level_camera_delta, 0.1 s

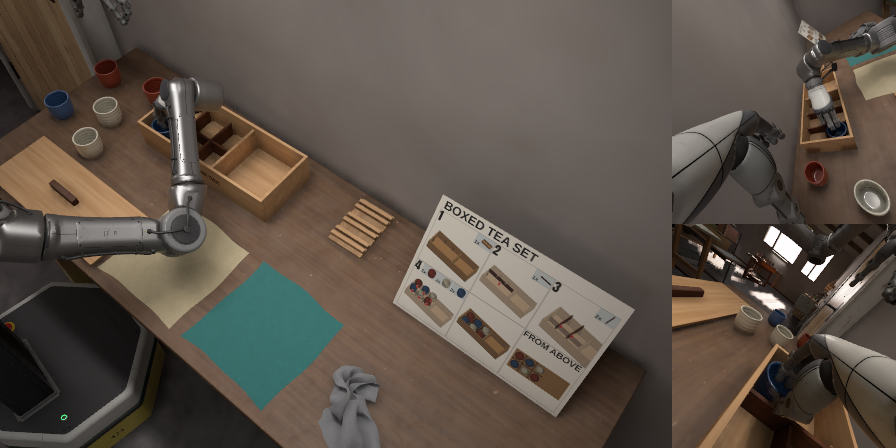R -466 1222 1155, -17 98 11, -82 -21 53, 21, tips 15 32 134, 26 69 136, 7 69 136, -11 44 72. L -619 998 1327, 0 100 0, -99 0 15, 104, tips 9 10 133, 25 -112 135, 6 -113 135, -11 -113 131. Base. Camera 1300, -2 83 56, 100 2 0

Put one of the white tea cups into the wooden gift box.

R499479500500500500501t499500500i500500500m500500500r500500500 L500500500 B500500500
